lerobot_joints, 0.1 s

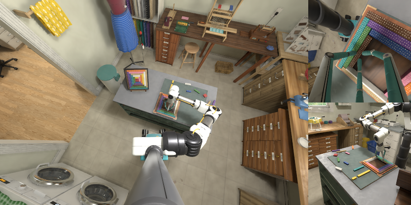R joints 49 48 -74 115 81 -90 82, 375 -163 45, -35 12 -93, 88 -30 -37, 22, tips 0 -19 198, 14 8 198, -15 9 198. Torso joints 486. Base. Camera 32 -9 1165, 36 0 -93, -1 -100 0
{"j1.pos": 48.7, "j2.pos": 48.2, "j3.pos": -73.7, "j4.pos": 114.6, "j5.pos": 80.7, "j6.pos": -90.2, "j7.pos": 81.5, "grip.pos": 12, "thumb_x.pos": 0.0, "thumb_y.pos": -18.7, "thumb_z.pos": 198.4, "index_x.pos": 14.1, "index_y.pos": 8.2, "index_z.pos": 197.8, "middle_x.pos": -14.6, "middle_y.pos": 8.6, "middle_z.pos": 197.5, "t1.pos": 485.7, "forward.pos": 0.0, "left.pos": 0.0, "turn_left.pos": 0.0}

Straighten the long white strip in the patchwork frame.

{"j1.pos": 51.5, "j2.pos": 46.5, "j3.pos": -74.2, "j4.pos": 112.6, "j5.pos": 83.4, "j6.pos": -94.9, "j7.pos": 72.7, "grip.pos": 16, "thumb_x.pos": 0.0, "thumb_y.pos": -23.7, "thumb_z.pos": 199.3, "index_x.pos": 20.1, "index_y.pos": 12.2, "index_z.pos": 199.8, "middle_x.pos": -20.6, "middle_y.pos": 11.5, "middle_z.pos": 199.5, "t1.pos": 485.7, "forward.pos": 0.0, "left.pos": 0.1, "turn_left.pos": 0.0}
